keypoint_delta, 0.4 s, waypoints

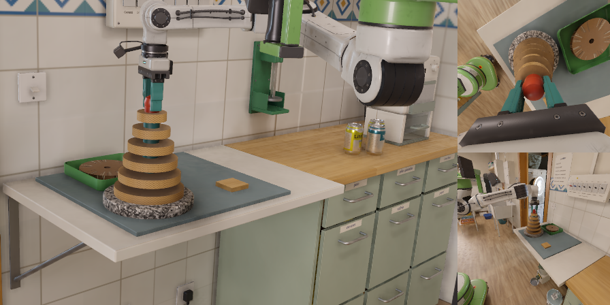R -175 306 1556, 0 100 0, -47 0 88, 40. Base. Camera 586, 2 26 97, 100 -7 0

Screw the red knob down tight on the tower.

R500499500505500488494500511 B500500500
